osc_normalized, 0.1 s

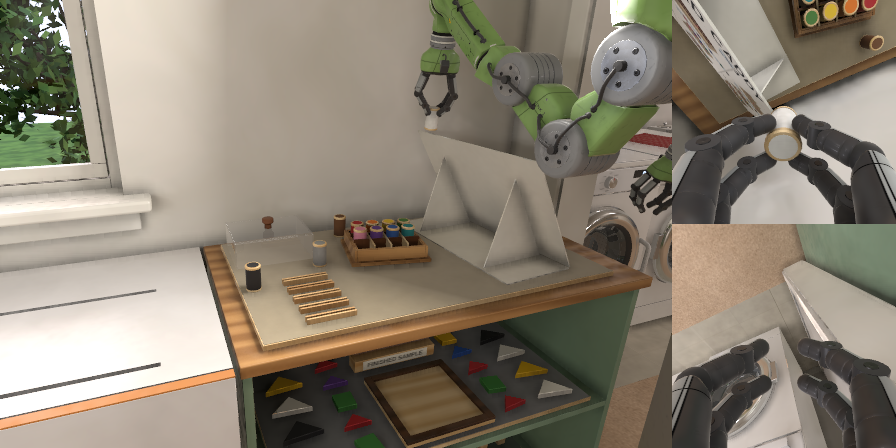R 709 -52 81, 22 20 -96, -27 95 14, 24, tips 18 -20 147, 18 20 147, -18 20 147, -18 -20 147. L 508 539 346, 18 8 -98, -20 98 4, 12, tips 19 14 146, 18 -15 146, -18 -14 146, -18 12 146. Base. Camera -746 435 494, 90 26 -35, 28 -96 1

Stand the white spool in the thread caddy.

[0.000, 0.000, 0.000, 0.000, 0.000, 0.000, 0.63, 0.000, 0.000, 0.000, 0.000, 0.000, 0.000, 0.000, 0.000, 0.000, 0.000, 0.000, 0.000, -0.112, 0.068, -0.067, -0.009, 0.003, 0.034, 1.00, 0.000, 0.000, 0.000, 0.000, 0.000, 0.000, 0.000, 0.000, 0.000, 0.000, 0.000, 0.000, 0.000, 0.000, 0.000]
